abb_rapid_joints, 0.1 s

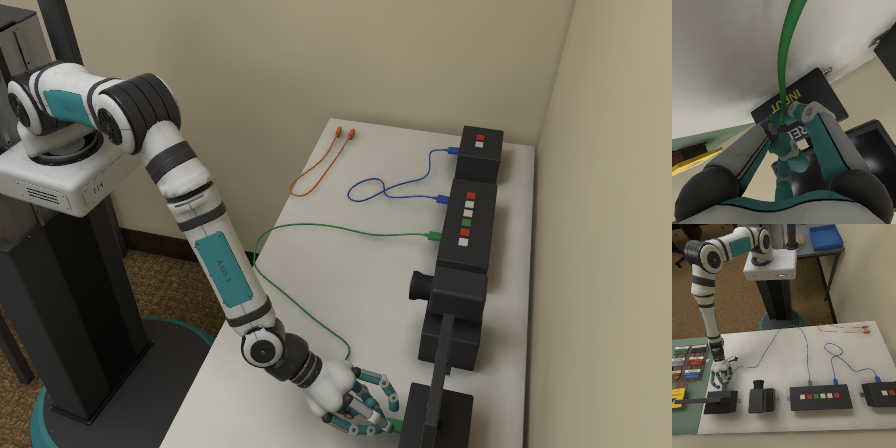R joints 22 66 83 -53 -28 31, 800 -190 50, 79 9 -61, 61 7 79, 48, tips 0 28 100, 8 -4 145, 20 28 147, -20 28 147, -10 -4 148. Torso joints 757. Base. Camera 949 -763 1012, -28 70 -66, 93 37 0
MoveAbsJ [21.6,66.2,82.7,-52.6,-28.2,30.9], vmax, fine, tool0;
g_MoveTo 48.5;
Set_thumb [0.0,28.0,100.3];
Set_index [7.6,-3.9,144.5];
Set_middle [20.1,27.8,146.7];
Set_ring [-20.3,27.9,146.6];
Set_little [-9.8,-3.6,147.7];
Set_torso [757.4];
Set_base [0.0,0.0,0.0];

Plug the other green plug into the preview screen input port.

MoveAbsJ [21.5,66.1,82.9,-52.6,-28.3,30.8], vmax, fine, tool0;
g_MoveTo 43.8;
Set_thumb [0.0,27.5,100.0];
Set_index [15.6,-5.9,145.5];
Set_middle [14.1,18.8,146.7];
Set_ring [-20.2,27.3,146.0];
Set_little [-17.8,-6.6,148.7];
Set_base [-0.1,0.0,0.0];
